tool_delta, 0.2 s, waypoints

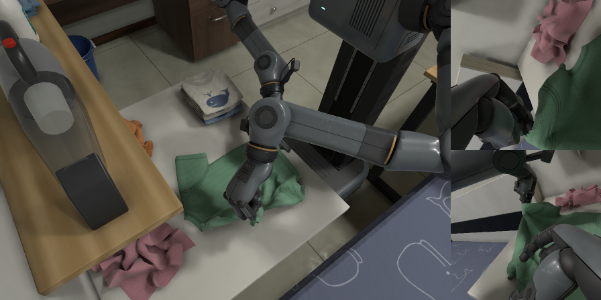R 176 671 500, 61 52 -60, -70 0 -72, 27, tips 17 16 123, 26 76 125, 6 44 75, -13 40 67. L 57 642 281, 30 89 -33, 75 -1 66, 0, tips 9 -51 118, 23 -38 118, 6 -46 63, -14 -42 56. Base. Camera 1496, 0 82 57, 100 0 0

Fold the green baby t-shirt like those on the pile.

R500500500500500500501t500501500i500499500m500500500r500500500 L487499512498515496500t509500501i501495503m500501500r500500501
